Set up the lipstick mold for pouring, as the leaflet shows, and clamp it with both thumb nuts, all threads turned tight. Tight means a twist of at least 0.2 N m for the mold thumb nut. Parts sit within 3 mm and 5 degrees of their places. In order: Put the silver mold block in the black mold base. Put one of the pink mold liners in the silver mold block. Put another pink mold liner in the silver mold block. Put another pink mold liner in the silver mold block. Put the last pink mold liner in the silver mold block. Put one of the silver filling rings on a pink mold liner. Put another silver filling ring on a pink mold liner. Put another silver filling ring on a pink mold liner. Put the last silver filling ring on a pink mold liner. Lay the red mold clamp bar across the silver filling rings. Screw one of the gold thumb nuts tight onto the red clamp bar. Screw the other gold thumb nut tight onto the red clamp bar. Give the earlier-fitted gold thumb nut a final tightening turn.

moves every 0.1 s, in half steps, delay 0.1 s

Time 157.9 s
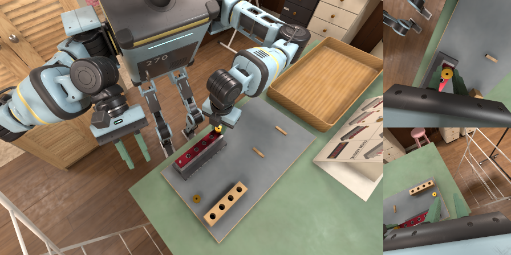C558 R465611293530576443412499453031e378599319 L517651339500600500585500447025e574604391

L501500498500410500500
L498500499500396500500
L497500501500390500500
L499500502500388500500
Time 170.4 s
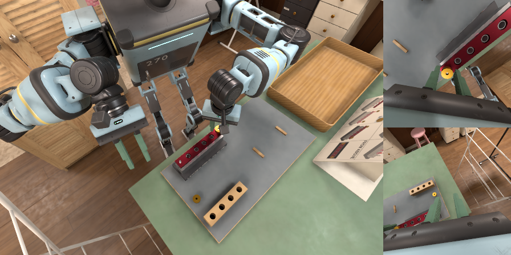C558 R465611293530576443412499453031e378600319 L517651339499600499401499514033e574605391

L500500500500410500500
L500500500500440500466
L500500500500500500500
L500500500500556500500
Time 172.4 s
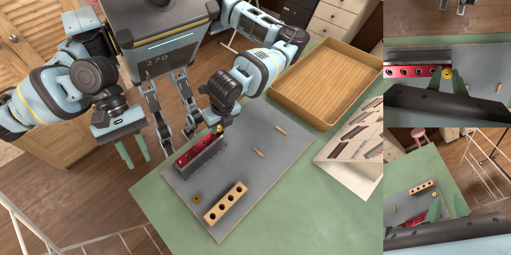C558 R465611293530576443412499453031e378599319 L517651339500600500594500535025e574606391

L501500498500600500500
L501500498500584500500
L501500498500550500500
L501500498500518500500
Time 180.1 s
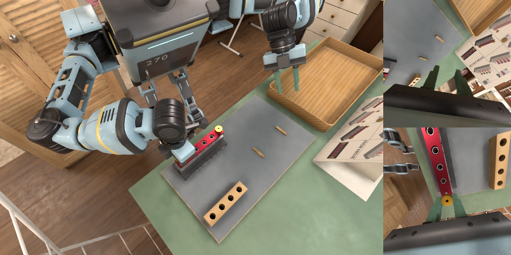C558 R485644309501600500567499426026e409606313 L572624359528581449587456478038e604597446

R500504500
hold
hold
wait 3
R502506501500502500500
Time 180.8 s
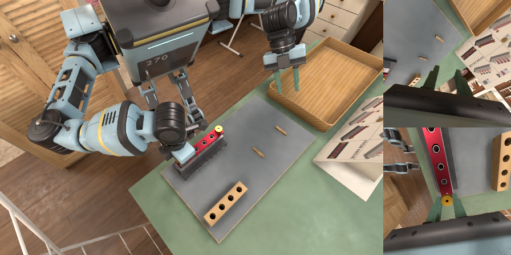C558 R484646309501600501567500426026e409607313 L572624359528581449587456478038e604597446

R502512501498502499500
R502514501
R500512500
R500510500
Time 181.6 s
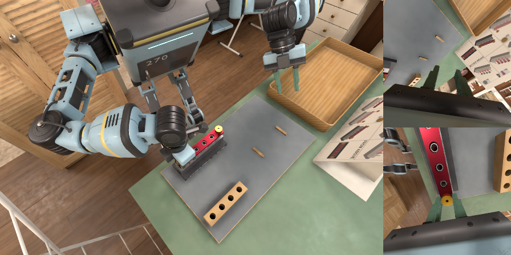C558 R485650309501600500567499425026e409609313 L572624359528581449587456478038e604597446

hold
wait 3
R502500501500530500500
R502500501500564500500
R502500501500590500500
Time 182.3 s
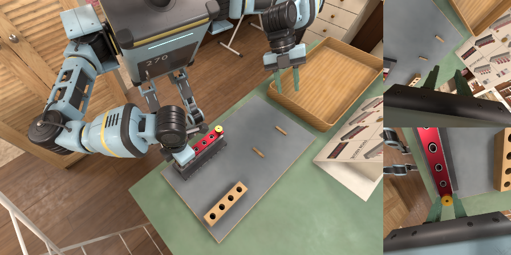C558 R484650309501600500560499420026e409609313 L572624359528581449587456478038e604597446

R502500501500604500500
R502500501500610500500
R502500501500612500500
R502500501500612500500e500498500
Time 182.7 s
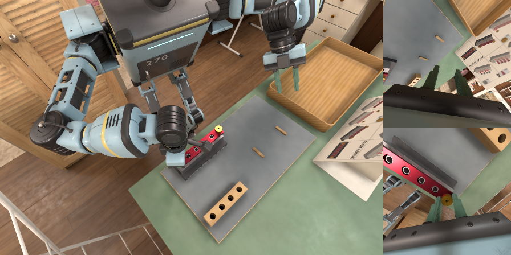C558 R484650309500600500481500402026e409610313 L572624359528581449587456478038e604597446

R503500499500612500500
R503500499500614500500
R503500499498612499500
R503500499498612499500
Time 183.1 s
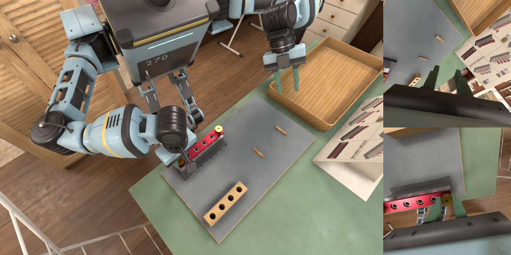C558 R485650309500600501421500439026e409610313 L572624359528581449587456478038e604597446

R503500499498612499500
R501500498498614499500e500502500
R501500498498612499500
R501500498500614500500
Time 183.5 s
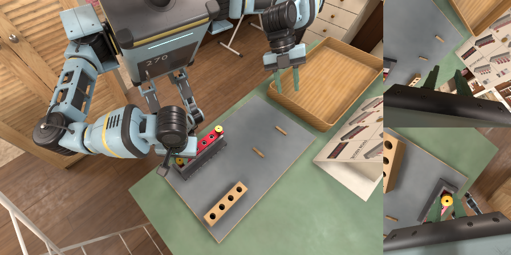C558 R485650309500600500402500518026e409611313 L572624359528581449587456478038e604597446

R501500498500608500500
R501500498498596499500e500498500
R500500500498576499500
R500500500500544500500
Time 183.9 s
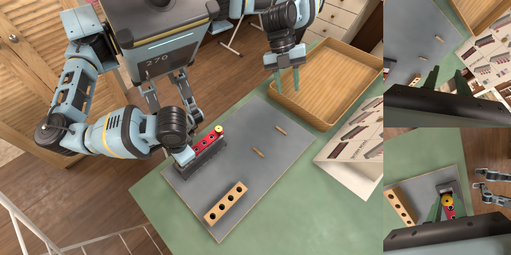C558 R485650309500600501444500583026e410612313 L572624359528581449587456478038e604597446

R500500500498516499500
hold
hold
hold
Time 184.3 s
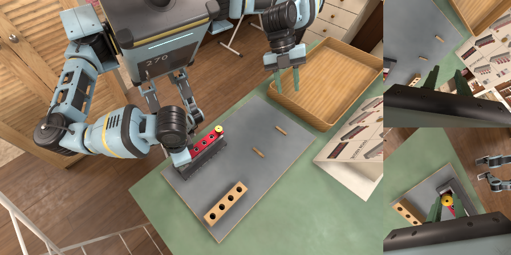C558 R485650309501600500462500592026e409612313 L572624359528581449587456478038e604597446

R500502500500468500510
R500502500500436500508
R500500500500412500500
R500498500500398500500
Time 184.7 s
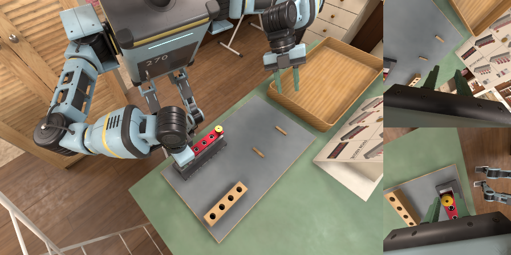C558 R485651309501600500435500576034e409612313 L572624359528581449587456478038e604597446

R500500500500390500500
R501500498500388500500
R501500498500388500500
R500500500500390500500
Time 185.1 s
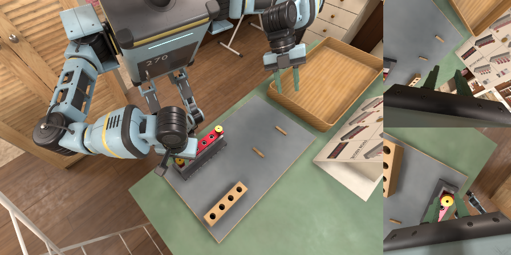C558 R485650309500600500400500505034e409611313 L572624359528581449587456478038e604597446

R500500500500388500500
R500500500500388500500e498490499
R500500500500388500500
R500500500500388500500
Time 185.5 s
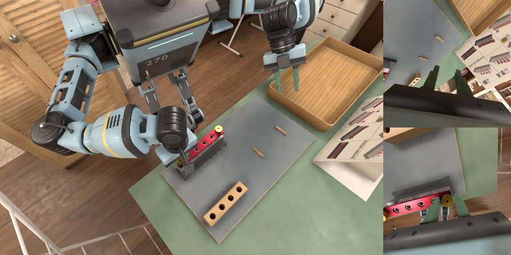C558 R485650309500600500429500429034e409610313 L572624359528581449587456478038e604597446

R500500500500388500500
R500500500500388500500
R500500500500388500500
R500500500500388500500
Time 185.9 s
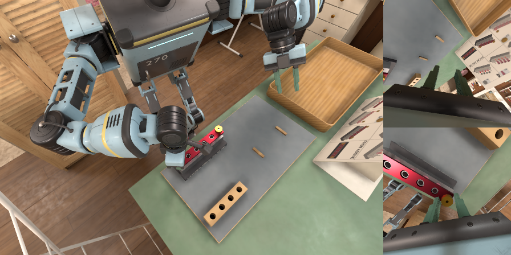C558 R485650309500600500505500400034e409609313 L572624359528581449587456478038e604597446

R500500500500388500500
R500500500502390501500
R500500500502388501500
R500500500500388500500
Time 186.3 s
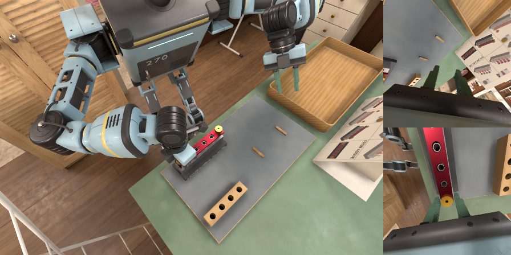C558 R485650309501600500577500437034e409609313 L572624359528581449587456478038e604597446

R500500500500388500500
R500500500500392500500e498490499
R500500500500406500500
R500500500500428500466
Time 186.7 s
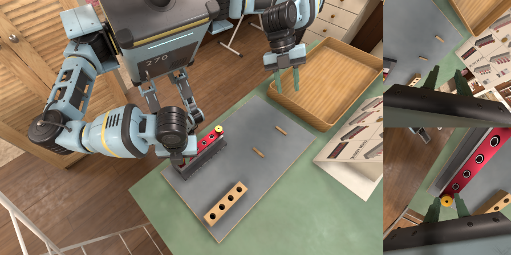C558 R485650309501600500599499513034e409608313 L572624359528581449587456478038e604597446

R500500500500486500500
R500500500500544500500
R500500500500584500500
R500500500500604500500
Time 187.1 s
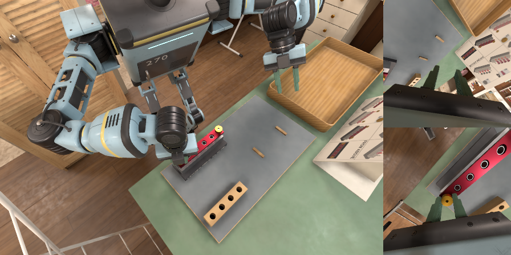C558 R485650309501600500600499510026e409608313 L572624359528581449587456478038e604597446

R502500501500610500500
R502500501500612500500
R502500501500612500500
R502500501500612500500e498494499
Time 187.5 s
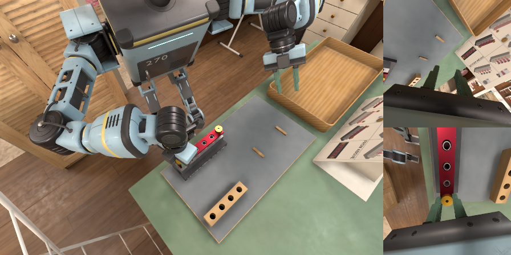C558 R485650309501600500575500434026e409609313 L572624359528581449587456478038e604597446

R502500501498612499500
R502500501498612499500
R502500501500612500500
R502500501500612500500
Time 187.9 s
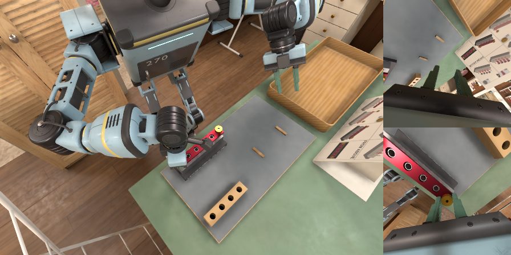C558 R485651309500600500502500400026e409609313 L572624359528581449587456478038e604597446

R502500501498612499500
R502500501498612499500
R502500501500612500500
R502500501500610500500
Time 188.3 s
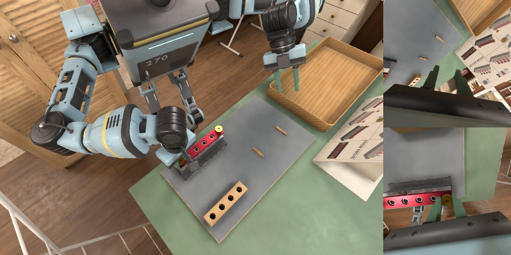C558 R485651309500600500426500432026e409610313 L572624359528581449587456478038e604597446

R503500499498610499500e500498500
R503500499498612499500
R502500501500614500500
R500500500500610500500
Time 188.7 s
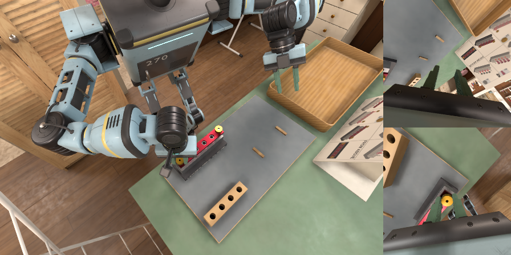C558 R485651309500600500400500509026e409610313 L572624359528581449587456478038e604597446

R500500500500612500500
R500500500500610500500
R502500501500596500500
R502500501500574500500
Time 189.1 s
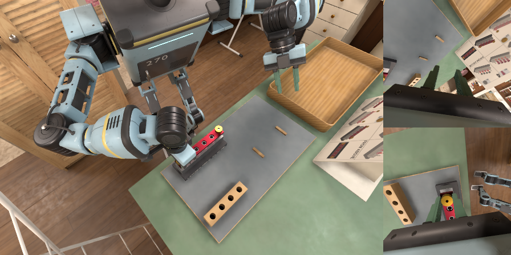C558 R485651309501600500438500578026e409612313 L572624359528581449587456478038e604597446

R500500500500544500500e498494499
hold
hold
hold
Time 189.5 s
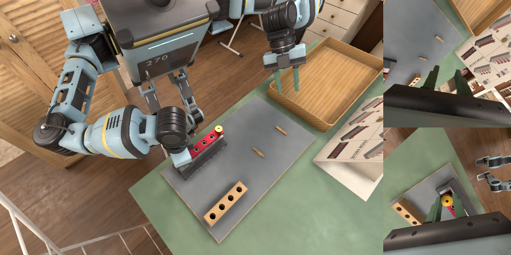C558 R485651309501600501461500592026e409611313 L572624359528581449587456478038e604597446

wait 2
R500500500500470500510
R500500500500438500508
R500500500500414500500
R500500500500396500500
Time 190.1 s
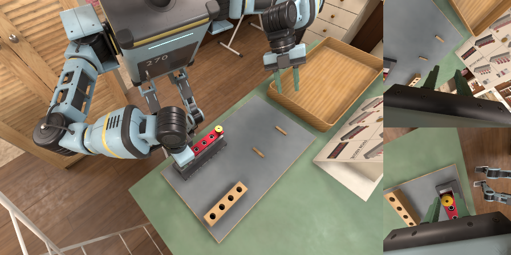C558 R485651309501600501435500576034e409611313 L572624359528581449587456478038e604597446

R500500500500390500500
R500500500500390500500
R500500500500388500500
R500500500500388500500
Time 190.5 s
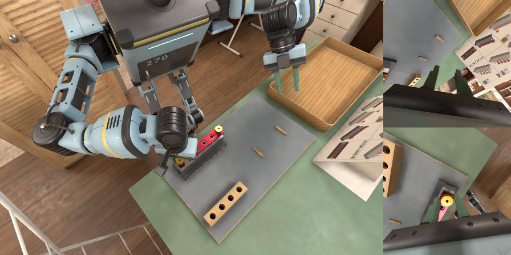C558 R485651309500600500400500504034e409611313 L572624359528581449587456478038e604597446

R500500500500388500500
R500500500500388500500
R500500500500388500500
R500500500500390500500e498490499
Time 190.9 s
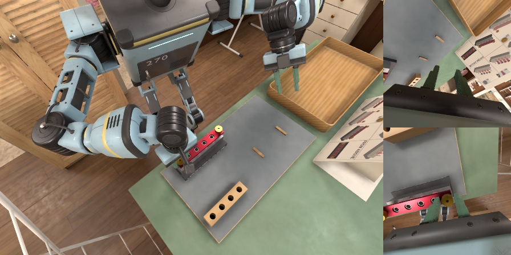C558 R485651309500600500430500429034e409610313 L572624359528581449587456478038e604597446

R500500500500388500500
R500500500500390500500
R500500500500388500500
R501500498500388500500
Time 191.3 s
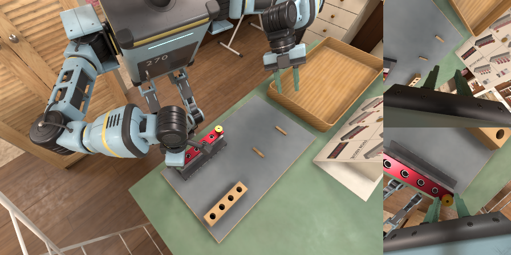C558 R485651309501600500516500401034e409609313 L572624359528581449587456478038e604597446

R500500500500390500500
R500500500500390500500
R500500500500390500500
R500500500501388503500
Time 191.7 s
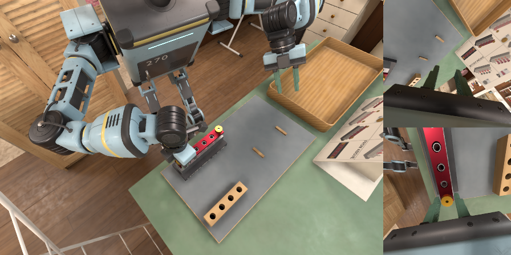C558 R485651309501600500577499437034e409609313 L572624359528581449587456478038e604597446

R500500500501388503500
R500500500500390500500
R500500500500406500500
R500500500500430500466e498492499
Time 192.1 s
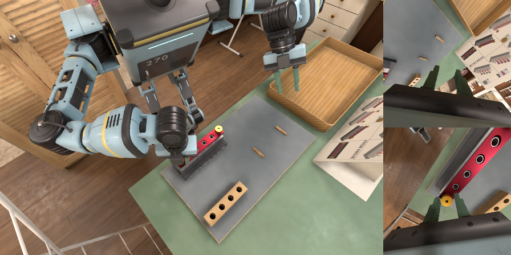C558 R485651309501600500599499513034e409609313 L572624359528581449587456478038e604597446

R500500500500486500500
R500500500500544500500
R500500500500586500500
R500500500500604500500
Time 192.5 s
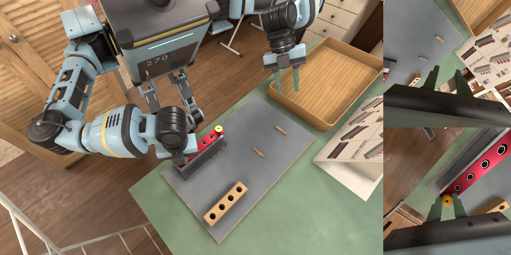C558 R485651309501600500600499510025e409608313 L572624359528581449587456478038e604597446

R502500501500610500500
R502500501500612500500
R502500501498612499500
R502500501498612499500e500496500
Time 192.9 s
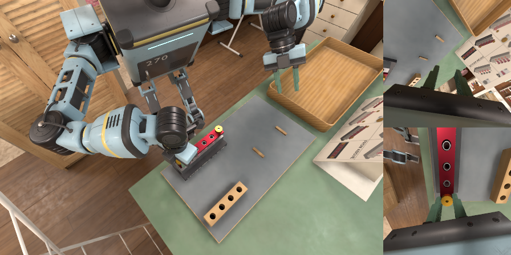C558 R485651309500600500575500433025e409609313 L572624359528581449587456478038e604597446

R502500501500612500500
R502500501501612498500
R502500501499610497500
R502500501498610499500
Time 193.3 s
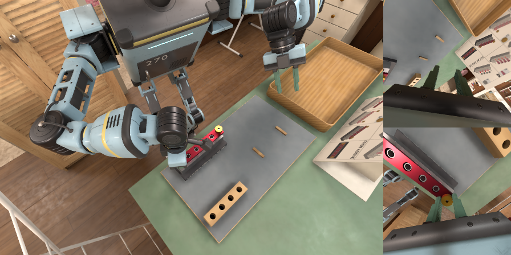C558 R485651309500600500500500400025e409609313 L572624359528581449587456478038e604597446

R502500501500610500500
R502500501500610500500
R502500501498612499500e500498500
R502500501498612499500
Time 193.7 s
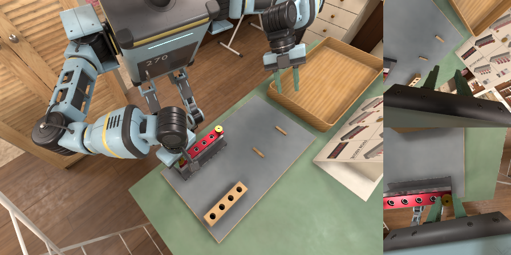C558 R485651309500600500427500432025e409610313 L572624359528581449587456478038e604597446

R502500501500612500500
R502500501500612500500
R502500501500612500500
R502498501498612499500
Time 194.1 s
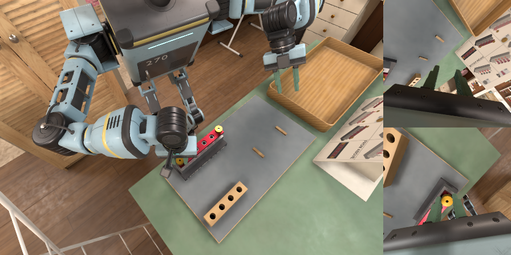C558 R485651309500600500400500509025e409611313 L572624359528581449587456478038e604597446

R502498501498612499500e498496499
R502498501500610500500
R502500501501596498500
R502500501501576498500
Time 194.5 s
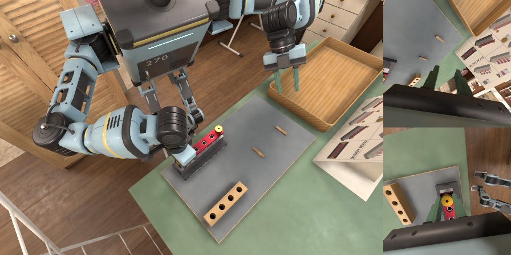C558 R485651309500600500438500578025e409611313 L572624359528581449587456478038e604597446

R500498500500544500500
R500498500500516500500
hold
hold
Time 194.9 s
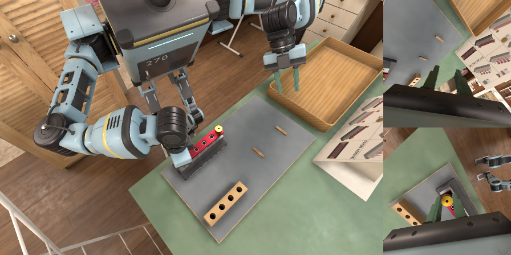C558 R485651309501600500462500593025e409612313 L572624359528581449587456478038e604597446

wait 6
R500496500500470500510
R500496500500436500509
R500498500500412500500
R500502500500398500500
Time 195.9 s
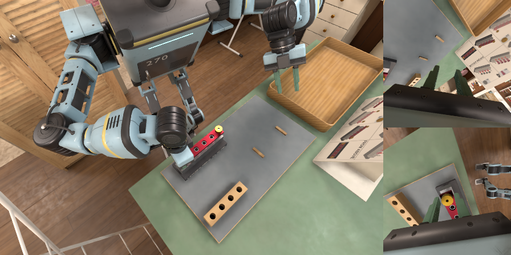C558 R485650309501600500442500581034e409611313 L572624359528581449587456478038e604597446

R500500500500390500500
R500500500500388500500
R500500500500388500500
R500500500500388500500
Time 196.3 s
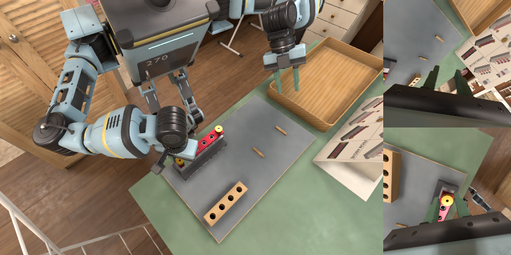C558 R485650309500600500401500516034e409611313 L572624359528581449587456478038e604597446

R500500500500388500500
R500500500500390500500e498490499
R500500500500390500500
R500500500500390500500
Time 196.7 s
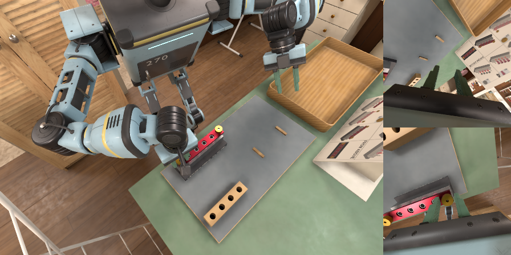C558 R485650309500600500422500437034e409610313 L572624359528581449587456478038e604597446

R500500500500388500500
R500500500500388500500
R500500500500388500500
R500500500500388500500
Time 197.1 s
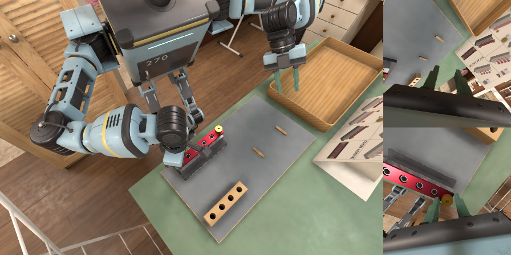C558 R485650309501600500494500400034e409609313 L572624359528581449587456478038e604597446

R500500500500388500500
R500500500500390500500
R500500500499388502500
R500500500499388502500
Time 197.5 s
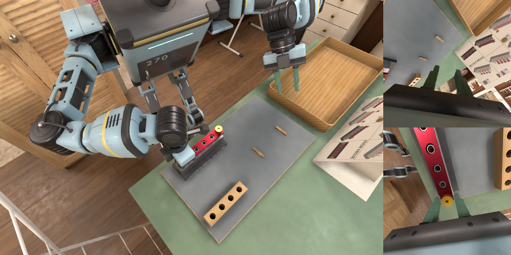C558 R485650309501600500577499436034e409609313 L572624359528581449587456478038e604597446

R500500500502388501500e498492499
R500500500502392501500
R500500500500404500500
R500500500500430500466
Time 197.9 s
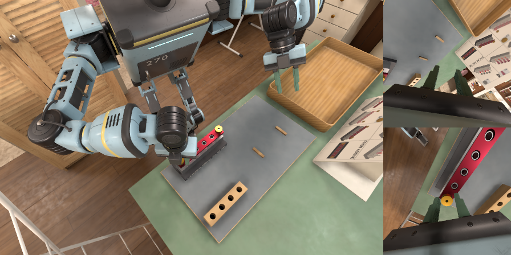C558 R485650309500600500600499503034e409608313 L572624359528581449587456478038e604597446

R500500500500486500500
R500500500500544500500
R500500500500584500500
R500500500500604500500
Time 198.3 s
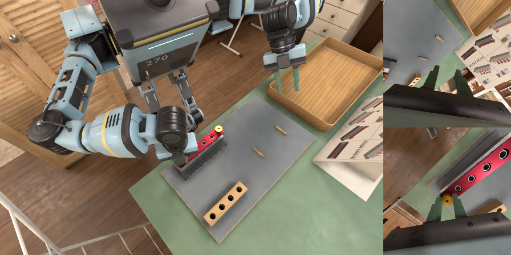C558 R485650309500600500599500517025e409608313 L572624359528581449587456478038e604597446

R500500500500610500500
R500500500498612499500e500496500
R500500500498612499500
R500500500500612500500
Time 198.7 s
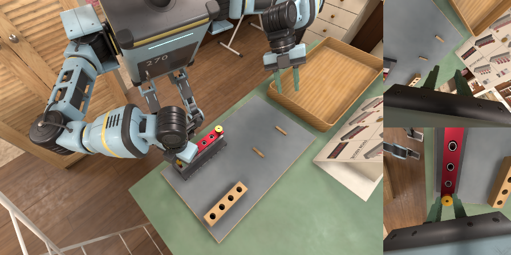C558 R485651309500600500581500441025e409609313 L572624359528581449587456478038e604597446

R500500500500612500500
R500500500498612499500
R500500500498612499500
R500500500498610499500
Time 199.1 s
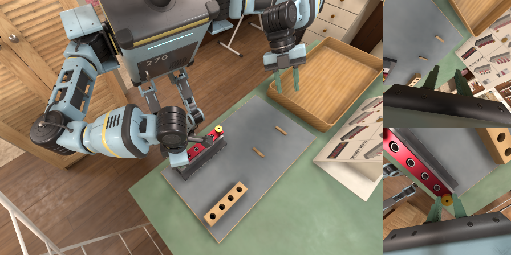C558 R485651309500600500510500401025e409609313 L572624359528581449587456478038e604597446

R500500500498612499500e500498500
R500500500498610499500
R500500500500612500500
R500500500500612500500
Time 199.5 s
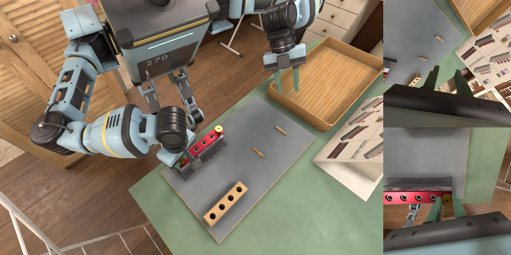C558 R485651309500600500434500425025e409610313 L572624359528581449587456478038e604597446

R500500500500612500500
R502500501500610500500
R502500501500612500500e498496499
R502500501500612500500
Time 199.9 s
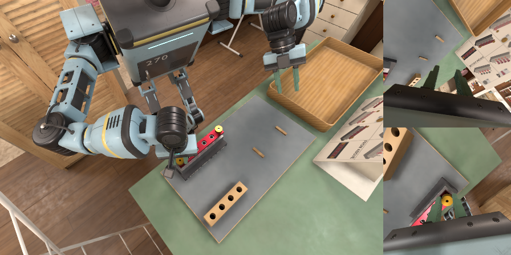C558 R485651309500600500400500510025e409611313 L572624359528581449587456478038e604597446

R502500501500610500500
R502500501500608500500
R502500501500594500500
R502500501500576500500
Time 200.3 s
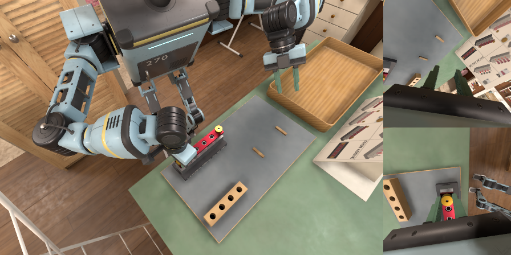C558 R485651309500600501431500573025e409611313 L572624359528581449587456478038e604597446

R502500501500544500500
hold
hold
hold
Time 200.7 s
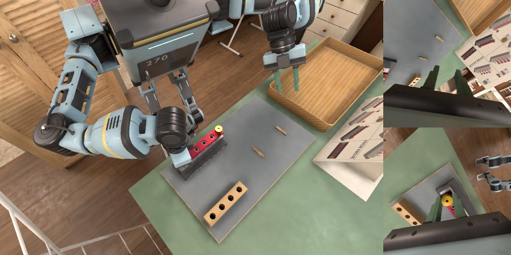C558 R485651309501600501462500592025e409612313 L572624359528581449587456478038e604597446

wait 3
R502500501500470500510
R502500501500436500509
R500500500500410500500
R500500500500396500500
